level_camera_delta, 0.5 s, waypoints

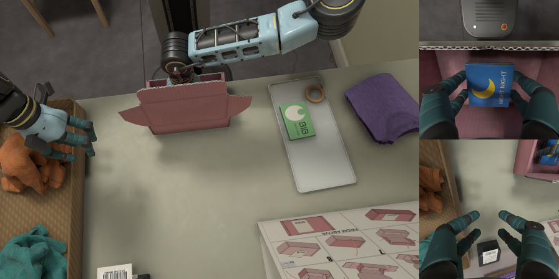R -294 560 178, 28 95 -14, 95 -25 16, 31, tips 18 -23 131, 19 24 131, -19 23 131, -19 -23 132. L -77 692 352, 0 100 0, 99 -1 11, 71, tips 19 44 131, 19 -43 131, -19 -43 131, -19 44 131. Base. Camera 1507, -2 94 33, 100 2 0

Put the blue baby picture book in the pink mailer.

R501500500500500500499t500500501i500500500m500500500r500500500 L501515499499500501485t500491500i500515500m500514500r500486500 B500500500
